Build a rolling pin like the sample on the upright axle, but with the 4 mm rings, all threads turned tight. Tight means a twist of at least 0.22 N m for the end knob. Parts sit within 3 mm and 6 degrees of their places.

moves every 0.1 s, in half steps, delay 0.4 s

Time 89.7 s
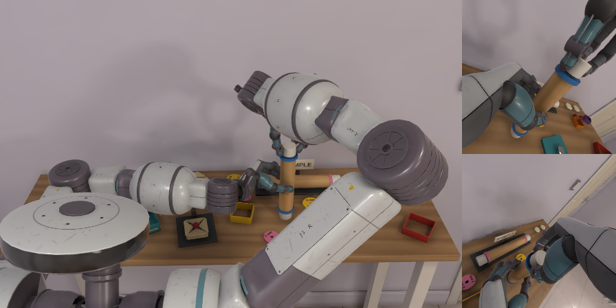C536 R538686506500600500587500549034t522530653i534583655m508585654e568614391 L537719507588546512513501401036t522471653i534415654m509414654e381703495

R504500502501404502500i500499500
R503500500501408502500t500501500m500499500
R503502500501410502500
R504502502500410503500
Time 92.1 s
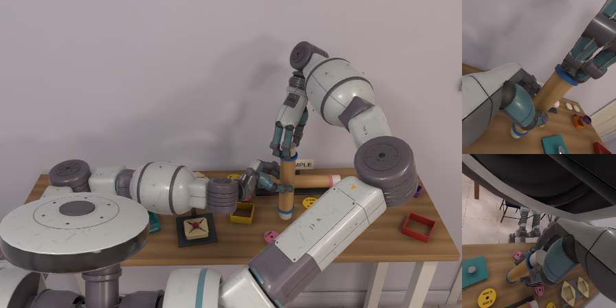C536 R539686506500600500439500421046t522525653i534591654m509591654e577645425 L537719507588546512513501401036t522471653i534415654m509414654e382703495

hold
Rt499503500i500495500m500495500
Rt499503500i500495500m500495500
Ri500495500m500501500
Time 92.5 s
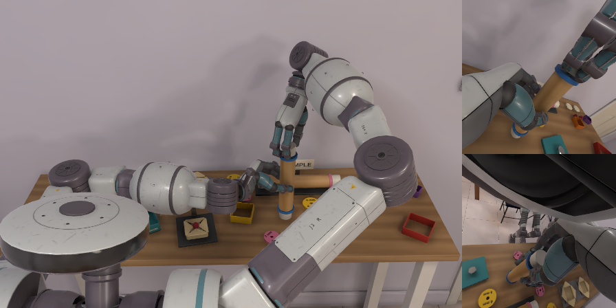C536 R539686506500600500438500421045t522525653i534591654m509590654e577645425 L537719507588546512513501401036t522471653i534415654m509414654e381703495

Rt500503500i500498500m500501500
Rt501511498i499495499m500494498
Rt502522494i498489497m500487496
hold
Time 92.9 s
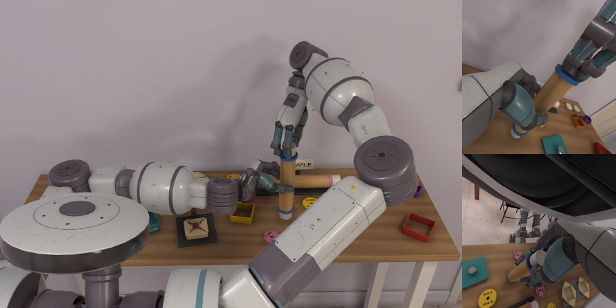C536 R539686506500600500438500421036t521529653i534584655m509585655e577645425 L537719507588546512513501401036t522471653i534415654m509414654e381703495

R501502502500518500500t502524493i498487496m499487495
R501502502500560500500
R502500499500598500500t502525492i498487496m499486495
R505500496501614502500t503529491i498485496m499485495
R505500496502616503500t503532489i498484495m499483494
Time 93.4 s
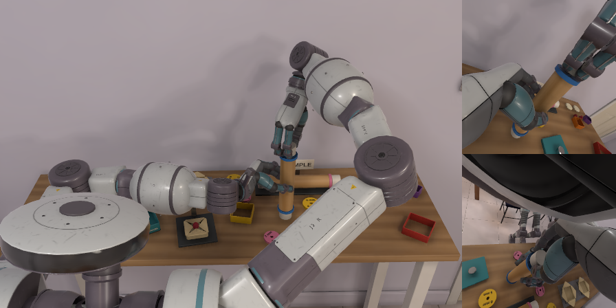C536 R539686506500600500438500421031t522532652i534583655m509584654e577645425 L537719507588546512513501401036t522471653i534415654m509414654e381703495

R502500499502616503500t504534488i498483494m500482493
R500500500501614502500
R500500500501608502500
R500500500502604503500
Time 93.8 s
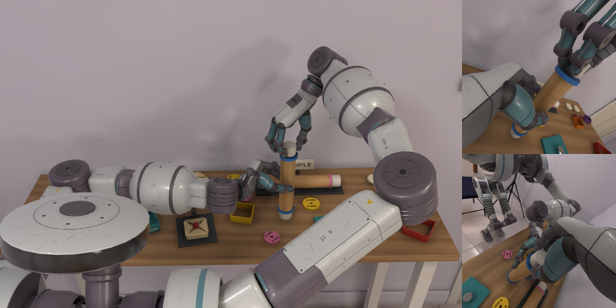C536 R539686506501600499403501474030t521533652i534582654m508584654e583647413 L537719507588546512513501401036t522471653i534415654m509414654e381703495

R501500502504598502500
R501500502503592500500
R500500500503588500500
R500500500503588500500
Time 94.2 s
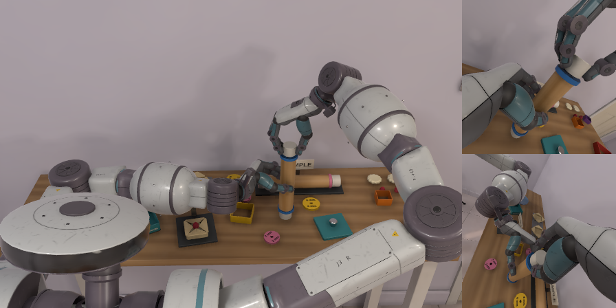C536 R539687506501600499412501548029t521533652i535581654m509584654e592652394 L537719507588546512513501401036t522471653i534415654m509414654e382703495

R498500501503590500500e488464474
R500500503500590500500
R500502503500592500500
R498502501502594499500
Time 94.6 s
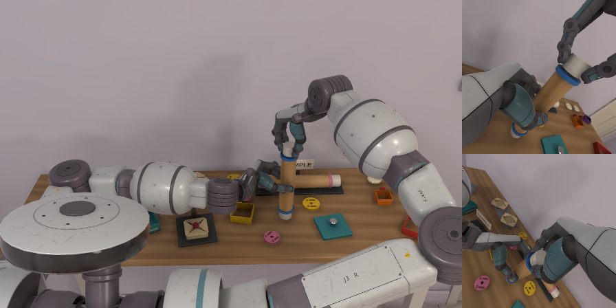C536 R539686505500600499458501591029t522533652i535581654m510584654e595654382 L537719507588546512513501401036t522471653i534415654m509414654e382703495

R498502501502596499500
R500502503499600498500
R499502506499606498500
R498502504499602498500e407404573
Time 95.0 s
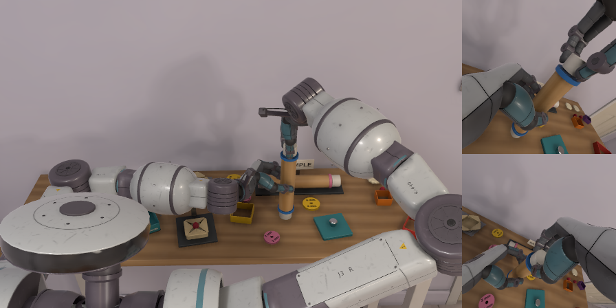C536 R539686506499600499519501598029t522533652i535581654m510584654e591643378 L537719507588546512513501401036t522471653i534415654m509414654e382703495

R498502504502566499500
R502502503500528500500
hold
Rt503530490i497486496m499484494
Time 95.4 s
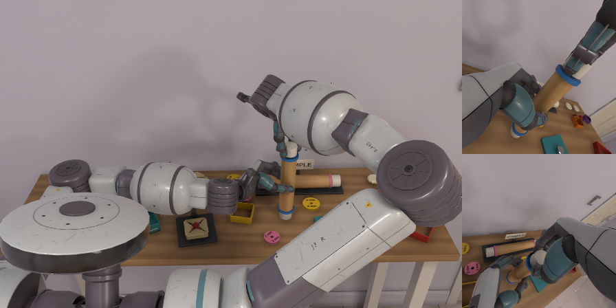C536 R539686506500600500578500563029t522533652i535581654m510584654e574619385 L537719507588546512513502401036t522471653i534415654m509414654e382703495

Rt502524493i497489497m499487496
Rt502523493
Rt503524493
R502502499t503528491i497486496m499485494
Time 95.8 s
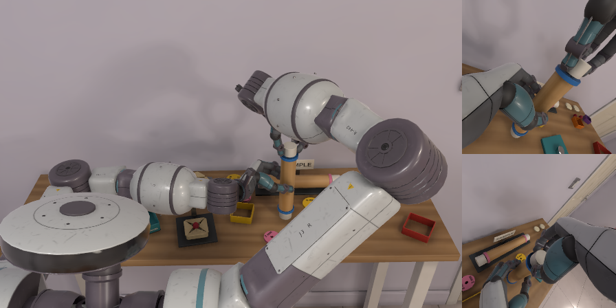C536 R539686506500600500589500545029t522533652i535581654m510584654e567613392 L537719507588546512513501401036t522471653i534415654m509414654e382703495

Rt502519495i498491498m499490497
Rt500504499i500498499m500497499
Rt500499500i501500500m501500500
R501502502500498500500i500501500m501501500
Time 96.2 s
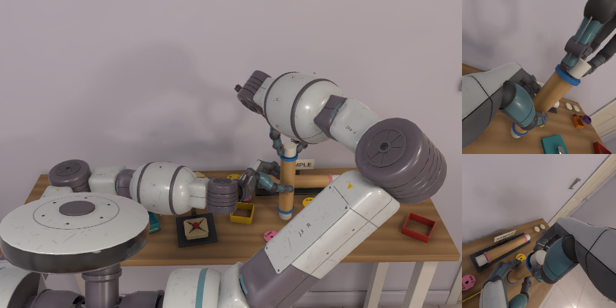C536 R538686506500600500589500546030t522533652i534582654m509584654e567613392 L537719507588546512513501401036t522471653i534415654m509414654e382703495

R501502502500494500500t499500500m500501500
R501502502500482500500t499500500i499501500m500501500
R502502499500462500500t499497500i500504500m500504500
R503502498500430500500t499494500i500507500m500507500
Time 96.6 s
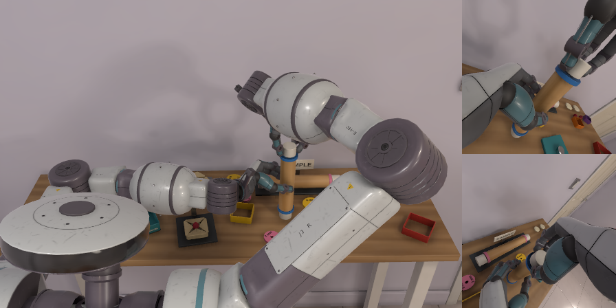C536 R538686506500600500589500546033t522531653i535583654m509585654e567613391 L537719507588546512513501401036t522471653i534415654m509414654e381703495

R503500498500408500500i500508500m500505500
R506500498501398502500t500497500i499504500m500501500
R506500501501400502500
R504502502501404502500i500499500
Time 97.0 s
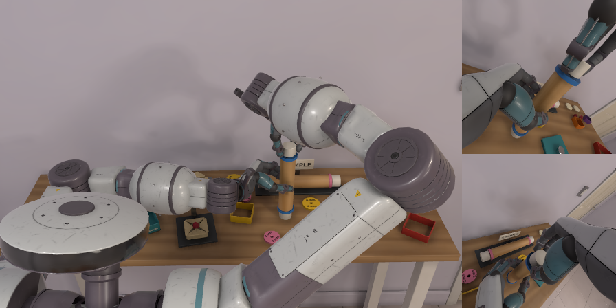C536 R538687506500600499579500561038t521529653i534586654m509588654e571616389 L537719507588546512513501401036t522471653i534415654m509414654e381703495

R501502502501408502500
R501500502501408502500
R504500502501410502500
R504500502501410502500
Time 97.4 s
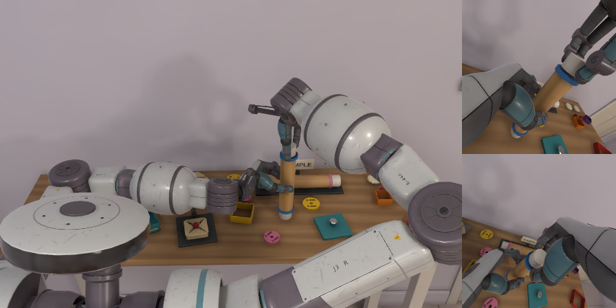C536 R539686505501600499523500597047t521525653i533592654m509591654e588637380 L537719507588546512513501401036t522471653i534415654m509414654e381703495

R502502503500410503500
R502500503498408501500
R502500503498406501500
R501500504498400501500
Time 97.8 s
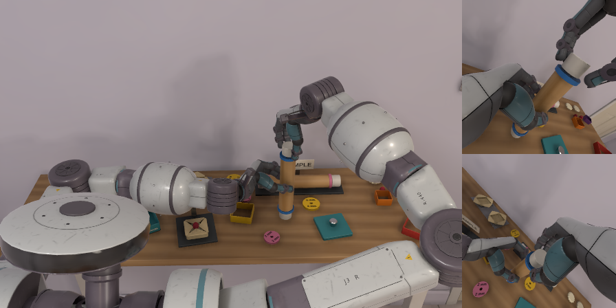C536 R539686505501600500462500592046t521524653i534591654m509591654e595653380 L537719507588546512513501401036t522471653i534415654m509414654e381703495

R501502504498396501500
R499502506497394500500
R498502504499392498500
R498502504499390498500
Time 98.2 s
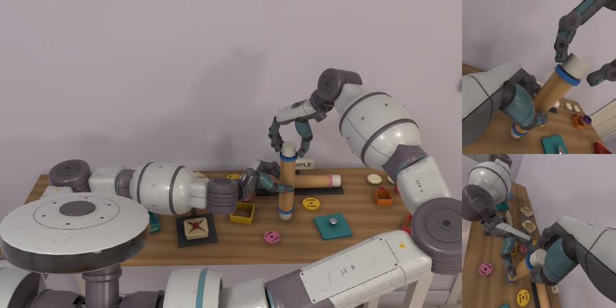C536 R539686505501600501414500552046t521524653i534591654m509591654e594655388 L537719507588546512513501401036t522471653i534415654m509414654e381703495

R500502503497390500500
R501502504496392498500
R498500504496422498500
R497500502498462497500
